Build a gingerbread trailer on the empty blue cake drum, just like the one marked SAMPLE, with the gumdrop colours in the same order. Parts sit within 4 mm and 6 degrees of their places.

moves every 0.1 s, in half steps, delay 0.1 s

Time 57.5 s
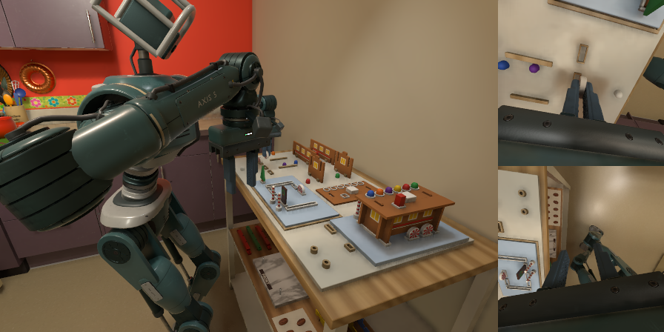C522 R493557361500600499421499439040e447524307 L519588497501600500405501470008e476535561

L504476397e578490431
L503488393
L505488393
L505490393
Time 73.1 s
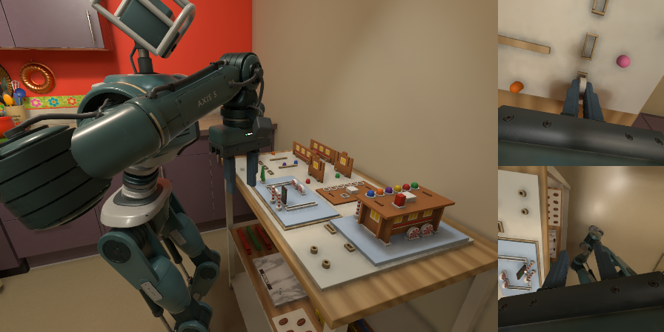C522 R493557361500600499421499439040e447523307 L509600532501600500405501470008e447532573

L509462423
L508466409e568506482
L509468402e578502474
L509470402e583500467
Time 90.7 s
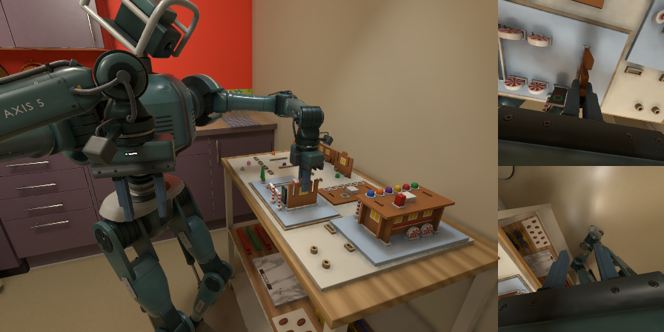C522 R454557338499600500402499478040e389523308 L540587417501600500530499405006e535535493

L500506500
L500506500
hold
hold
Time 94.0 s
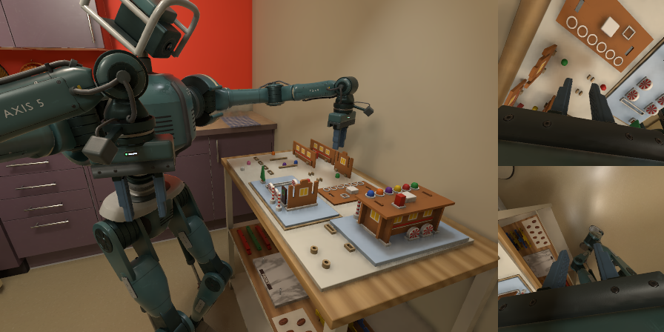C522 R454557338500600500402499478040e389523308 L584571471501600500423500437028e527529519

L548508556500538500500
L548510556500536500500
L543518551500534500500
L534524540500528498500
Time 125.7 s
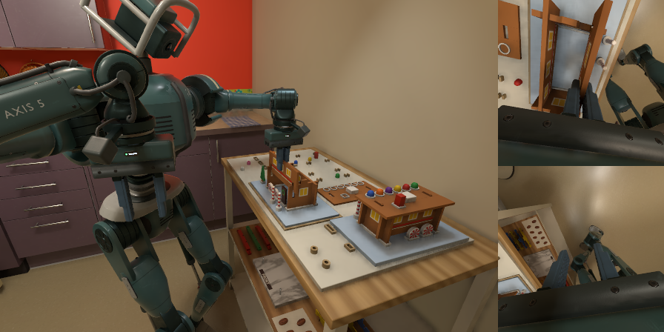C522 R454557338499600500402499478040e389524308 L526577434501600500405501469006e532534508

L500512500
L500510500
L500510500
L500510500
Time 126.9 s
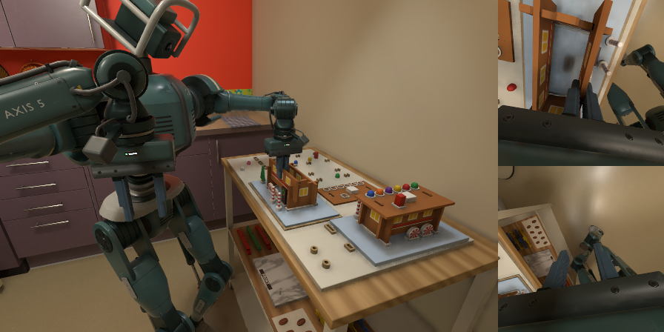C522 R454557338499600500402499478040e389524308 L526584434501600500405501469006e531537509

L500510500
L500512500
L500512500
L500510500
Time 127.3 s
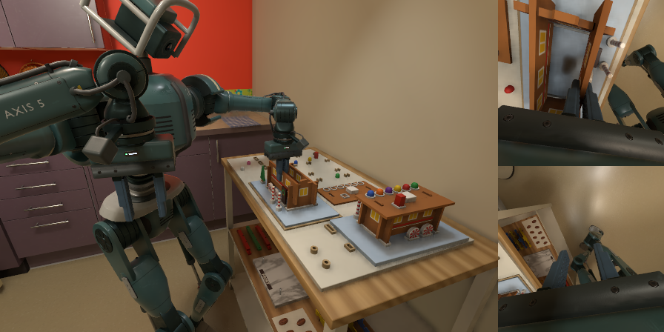C522 R454557338499600500402499478040e389524308 L526586434501600500405501469006e531538509

L500510500
L500510500
L500510500
L500508500
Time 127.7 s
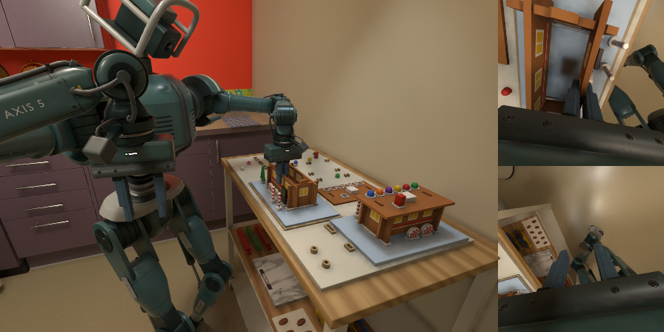C522 R454557338499600500402499478040e389524308 L526589434501600500405501469006e531539509

hold
L500500500
hold
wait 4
L500500500500500500508
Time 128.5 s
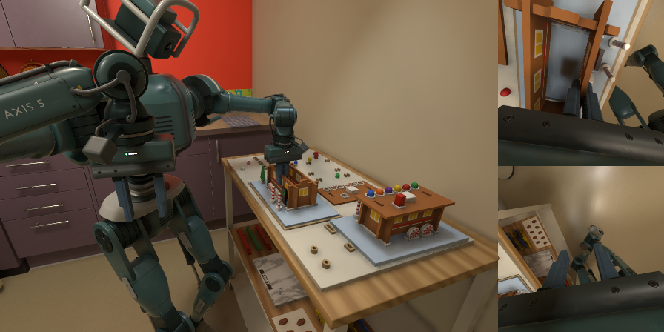C522 R454557338499600500402499478040e389524308 L526589434501600500405501469006e531540509

hold
hold
hold
L500494500
L500484500
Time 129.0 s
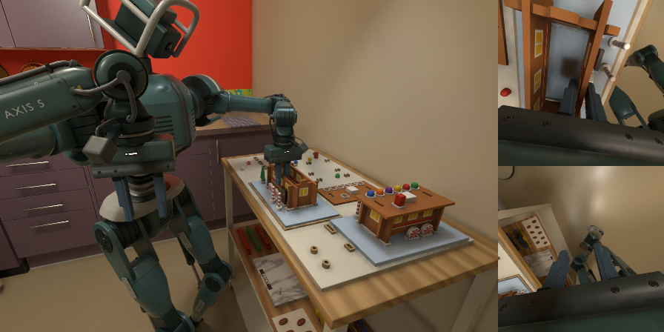C522 R454557338499600500402499478040e389524308 L526589434501600500405501469014e531540509

L500464500
L502442500
L513432502
L536440505
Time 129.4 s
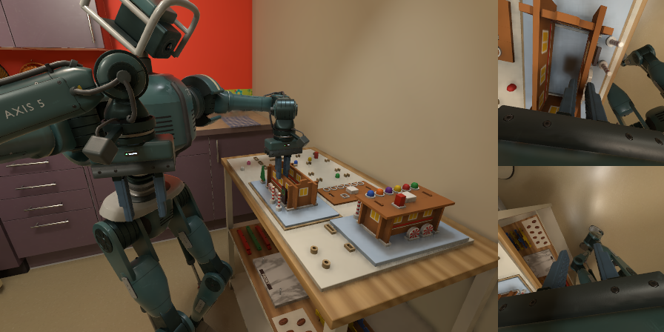C522 R454557338499600500402499478040e389524308 L526582434501600499405501469014e531537509

L561460510500500500531
L584486514
L597506515
L601518517
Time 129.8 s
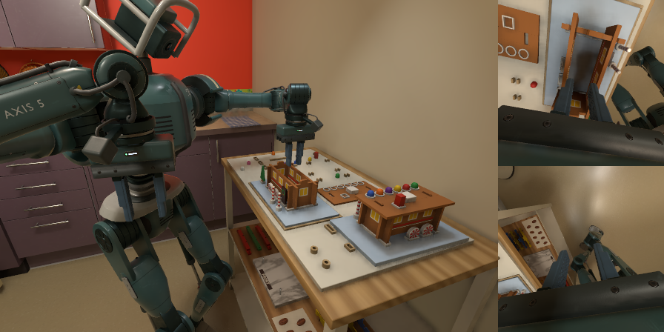C522 R454557338500600500402499478040e389524308 L537573436501600499405500469029e531533510

L601524517
L601528517
L601530515
L599530515
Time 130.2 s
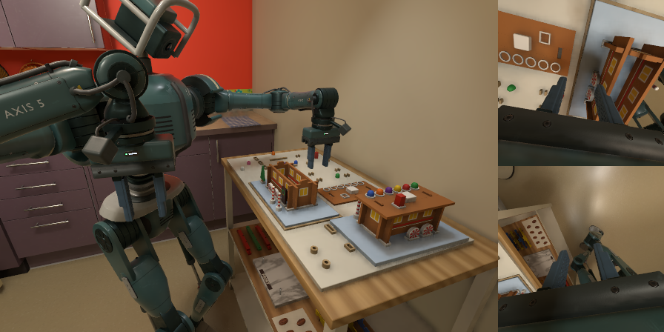C522 R454557338500600500402499478040e389524308 L559578440500600499405500469045e531534509

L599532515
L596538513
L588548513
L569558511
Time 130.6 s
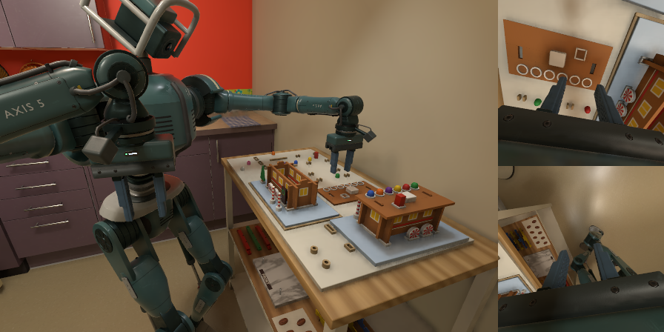C522 R454557338500600500402499478040e389524308 L579584443500600499405500469045e533536502

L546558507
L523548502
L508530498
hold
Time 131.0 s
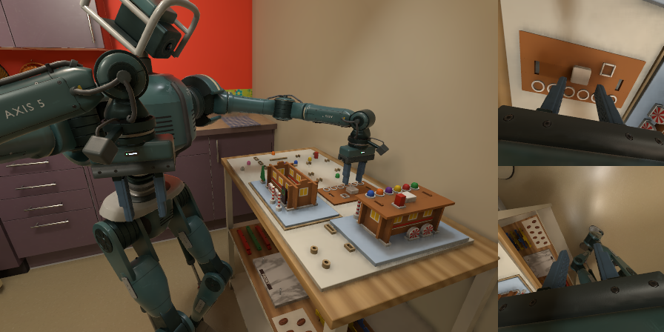C522 R454557338499600500402499478040e389524308 L590595445500600499405500469045e534540496

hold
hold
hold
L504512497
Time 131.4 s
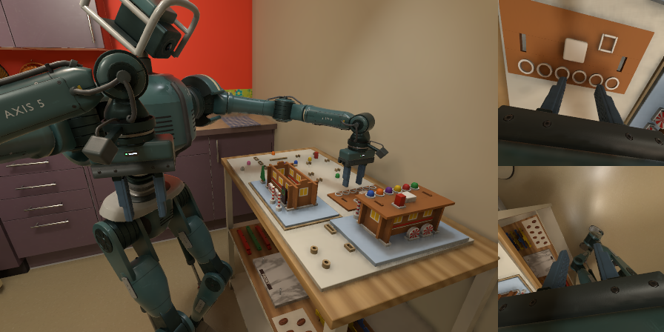C522 R454557338499600500402499478040e389524308 L590597445501600500405501469045e534540496

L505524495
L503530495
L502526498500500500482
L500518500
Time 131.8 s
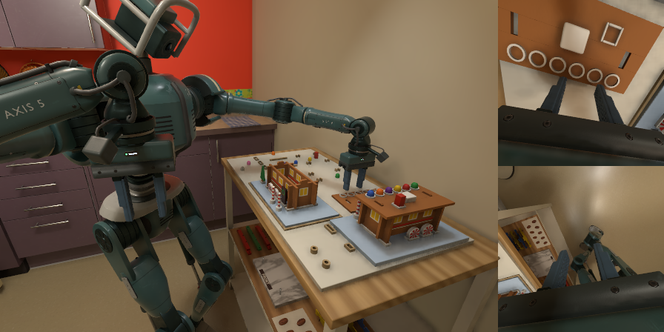C522 R454557338499600500402499478040e389524308 L590601444501600500405501470045e534542494

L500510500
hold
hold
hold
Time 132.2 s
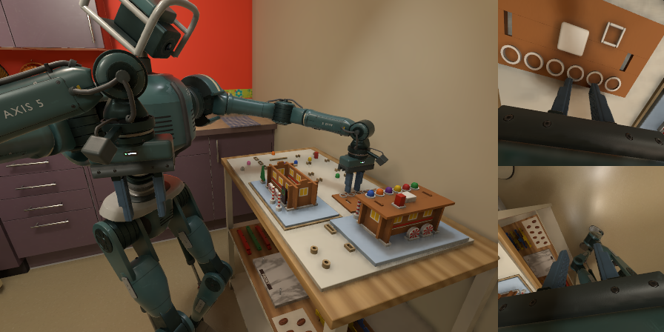C522 R454557338500600500402500478040e389524308 L590602444501600499405500470028e534543493

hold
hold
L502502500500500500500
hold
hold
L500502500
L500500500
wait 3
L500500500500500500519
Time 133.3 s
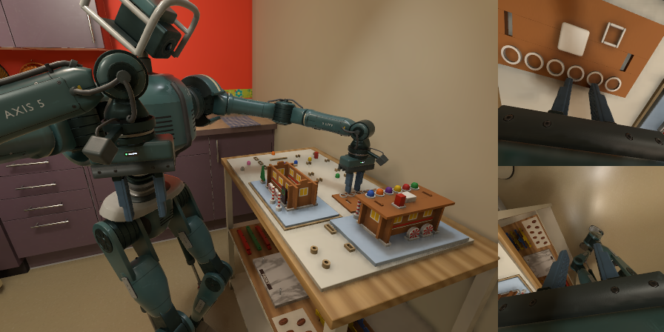C522 R454557338499600500402499478040e389524308 L590602444501600499405500470027e534543493

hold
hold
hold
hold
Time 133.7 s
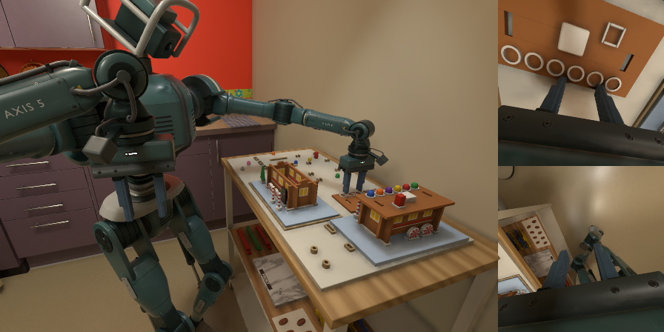C522 R454557338499600500402499478040e389524308 L590602444501600499405500470046e534543493

L500496500
L500490500
L500482502
L500476502
L500478500
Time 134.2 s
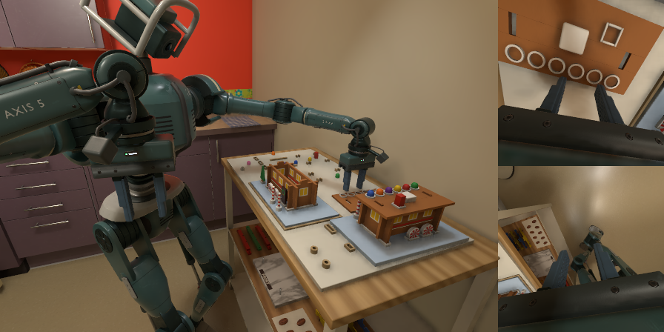C522 R454557338499600500402499478040e389524308 L590600444501600499405500470046e534542494

L500484498
L500492500
L500496500
hold
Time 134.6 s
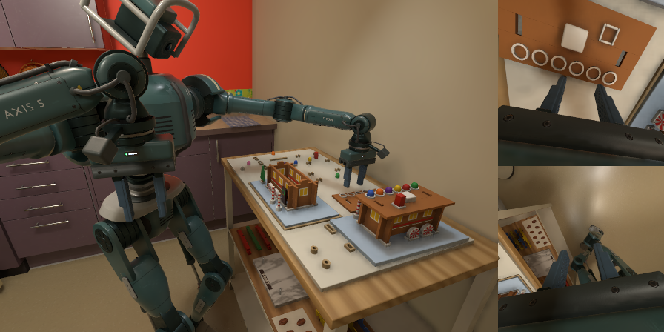C522 R454557338499600500402499478040e389524308 L590597444501600499405500469046e534540494

hold
L499492506
L501480516500498500500
L502462532500496500500
L501446547500496500500
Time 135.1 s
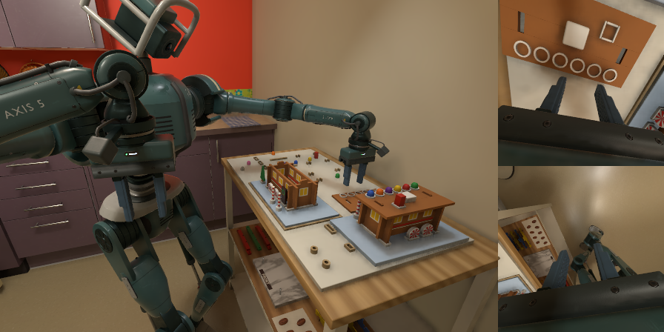C522 R454557338499600500402499478040e389524308 L590595445501600499405500469046e534539496

L500432559500494500500
L498424564500494500500
L499422566502494502500
L501424565502494502500
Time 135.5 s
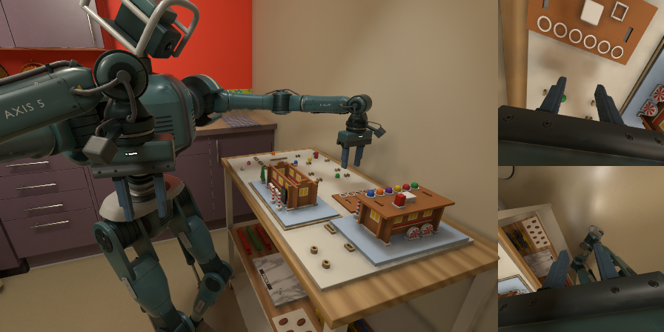C522 R454557338499600500402499478040e389524308 L590582457501600499406501465046e532534505

L500428559500494500500
L498436553500494500500
L500454539
L501472524
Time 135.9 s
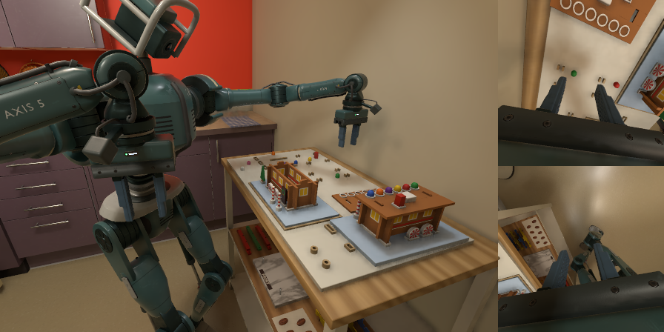C522 R454557338499600500402499478040e389524308 L590567469501600500408501461046e530528513

L500488510
hold
hold
hold
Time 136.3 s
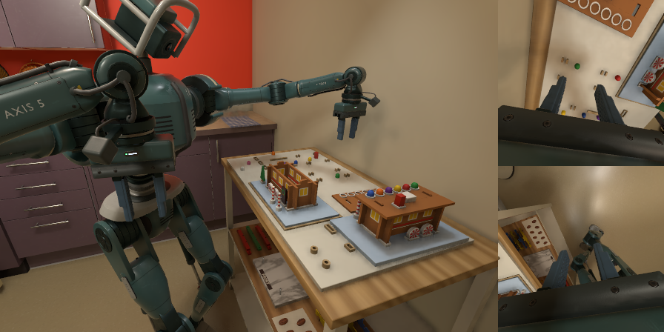C522 R454557338499600500402499478040e389524308 L590563473501600500408501461046e530527514

B502498495
B508493480
L502500498 B515487462
B520482450
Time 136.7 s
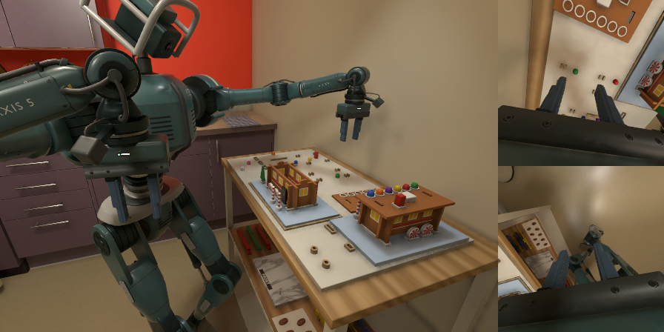C522 R451556335499600499402499482040e387524307 L592563465501600499407501464046e532527510

B521482449
B517485458
B509492477
hold
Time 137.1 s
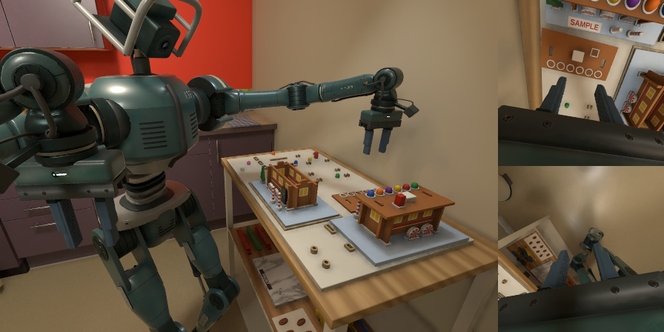C522 R440557321499600500400499495040e372524303 L597563430501600500403501477046e544527484

hold
hold
hold
hold
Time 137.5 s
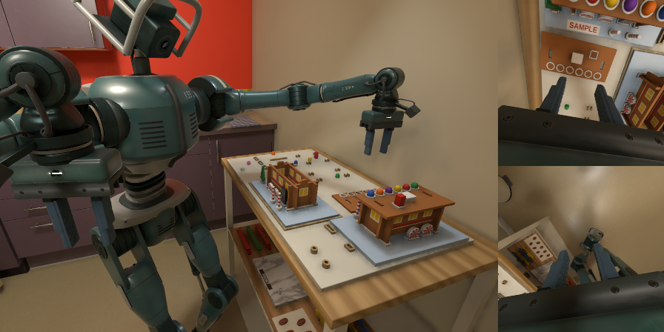C522 R440557322499600500400499495040e371524303 L597563431501600500403501477046e545527482

hold
hold
hold
L502512500
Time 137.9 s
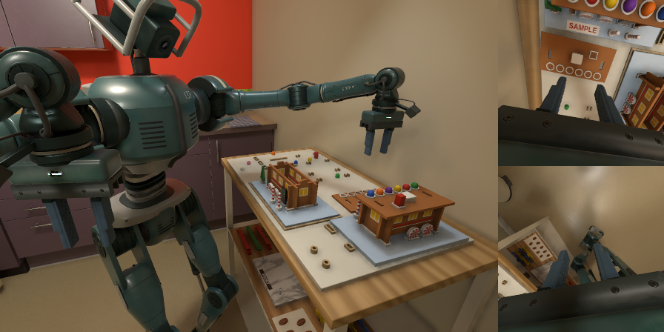C522 R440557321499600500400499495040e371524303 L597563431501600500403501477046e545527482

L502526502
L507550503
L509572502
L511590502
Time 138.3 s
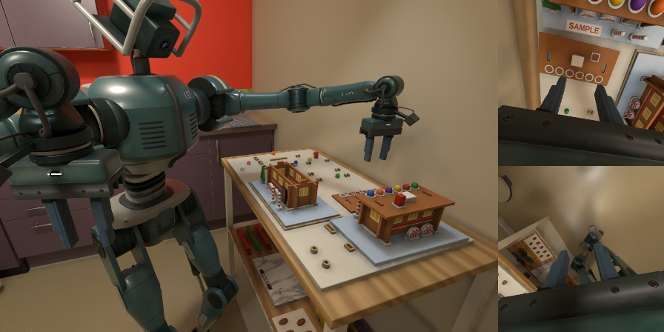C522 R440557321499600500400499495040e371524303 L598570431501600500403501477046e545529482

L511598504
L509594502
L507584503
L504560501
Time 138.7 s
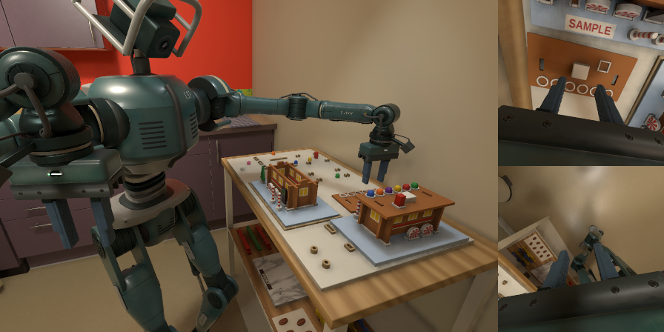C522 R440557321499600500400499495040e371524303 L600590431500600500403500477046e544536482

L502538500
L500518498
hold
hold
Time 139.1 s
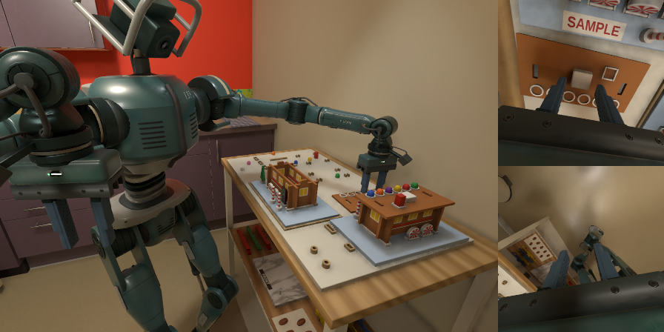C522 R440557321499600500400499495040e371524303 L600597431501600500403501477046e544540481

hold
L500510502500498500500
L500522500
L500528500
L500526500500500500481
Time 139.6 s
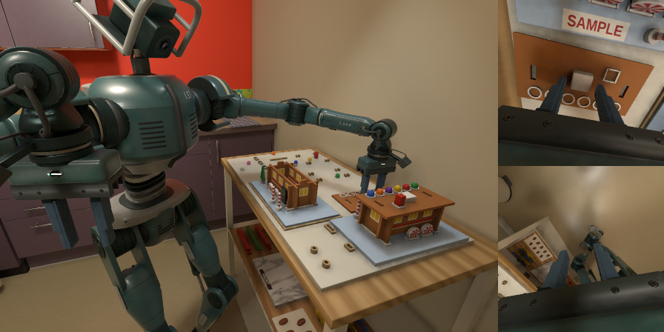C522 R440557321499600500400499495040e371524303 L600600431501600500403501476046e544540481

L500518502
L500508500
hold
hold
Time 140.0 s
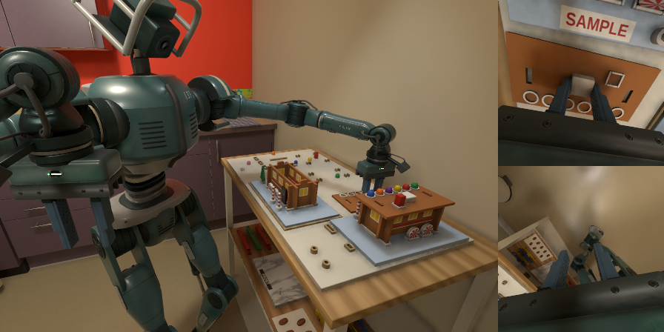C522 R440557321499600500400499495040e371524303 L601603432501600500403501476032e544542481

hold
L500502500500500500495
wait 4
L500488500
L500472500
L498442500498498500500
L494418499498496500500
L488404500500492500500
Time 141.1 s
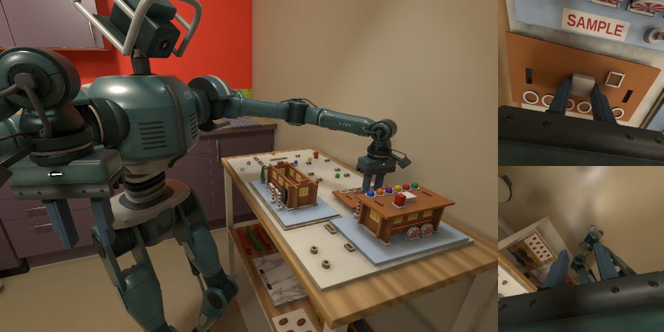C522 R440557321499600500400499495040e371524303 L600597432501600500403500476032e544540482

L480406502502486500500
L470420504500478500500
L460438504500472500500
L452462505500466502500
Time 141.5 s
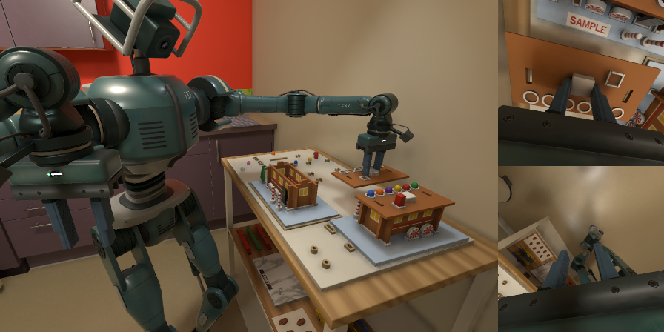C522 R440557321499600500400499495040e371524303 L596579432501600499406501466032e544534486

L450480504500464502500
L450490504500464502500
L448494504500464500500
L448496504500462500500
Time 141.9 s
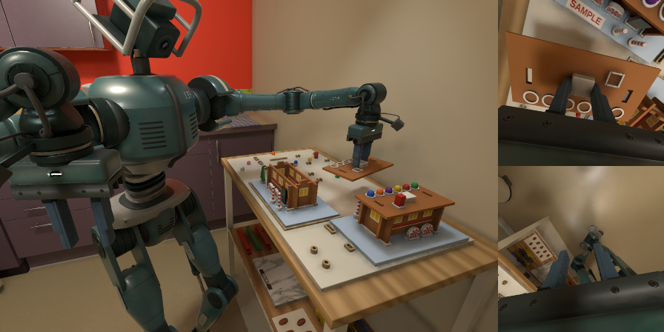C522 R440557321499600500400499495040e371524303 L586573433501600500417501444032e542532492

L448496504500462502500
L448494504500462502500
L448494504500464500500
L448494504500464500500
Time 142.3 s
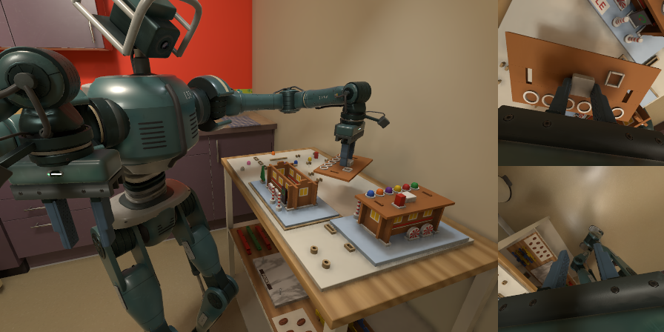C522 R440557321499600500400499495040e371524303 L575572434501600500436500423032e539532498

L448494504500462502500
L448496504500462502500
L450496504500464500500
L450494504500464500500
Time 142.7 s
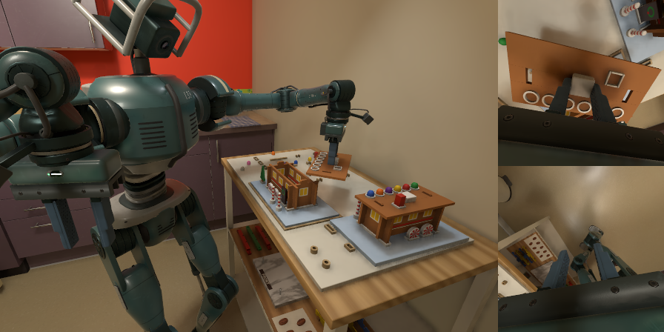C522 R440557321499600500400499495040e371524303 L564571434501600500459500409032e537532503

L448494504498462502500
L448494504500462502500e491490518
L448494504500464500500
L448494504500464500500
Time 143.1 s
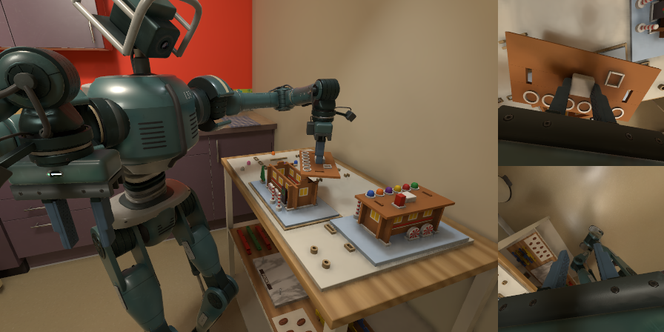C522 R440557321499600500400499495040e371524303 L553570435500600500485500401032e535531507

L448496504500462500500
L448498504500462502500
L450500504500464502500
L456508503500468502500
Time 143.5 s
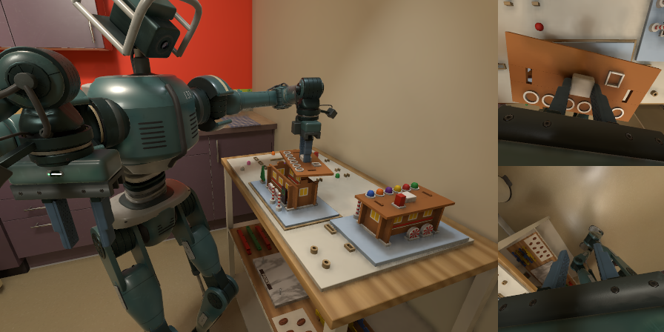C522 R440557321499600500400499495040e371524303 L542569436501600500512500401032e533530509

L462514503500472500500
L476522503500484500500
L490524502500494500500
L498516500
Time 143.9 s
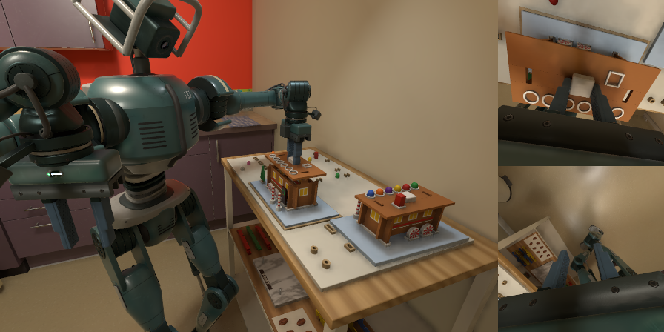C522 R440557321499600500400499495040e371524303 L534572437501600500531500405032e532531511

hold
hold
L500500500
L502502500
L502504500
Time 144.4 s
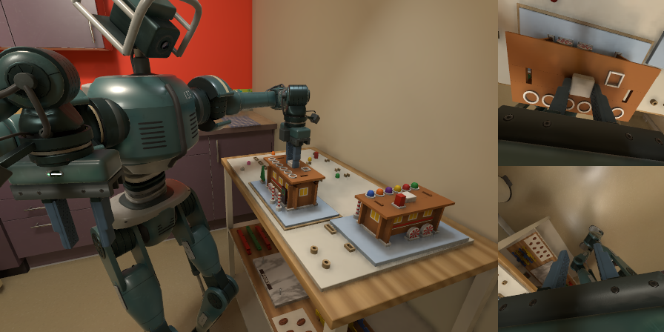C522 R440557321499600500400499495040e371524303 L534575437501600500531500405032e532531511

L502506500
L500508500
L500510500
L500510500
